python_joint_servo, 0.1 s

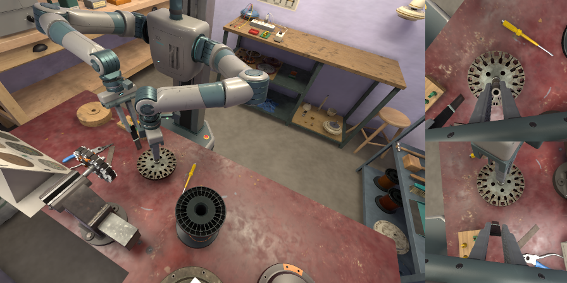R joints 106 8 -97 93 -78 68 -170, 574 143 137, 7 29 -96, 97 -26 0, 25. L joints 109 46 -108 101 -78 84 -166, 612 287 103, 0 0 -100, 61 79 0, 18. Torso joints 542. Base. Camera 961 637 747, -62 -22 -75, -46 88 13
right.servo_j([1.843, 0.132, -1.687, 1.628, -1.357, 1.180, -2.972])
right.gripper.move(0.025)
left.servo_j([1.905, 0.811, -1.879, 1.757, -1.362, 1.466, -2.900])
left.gripper.move(0.018)
torso.move(0.542)
base.move(0.000, 0.000, 0.000)

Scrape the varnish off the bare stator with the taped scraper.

right.servo_j([1.833, 0.029, -1.646, 1.483, -1.327, 1.390, -3.011])
right.gripper.move(0.000)
left.servo_j([1.904, 0.810, -1.879, 1.755, -1.360, 1.466, -2.902])
left.gripper.move(0.000)
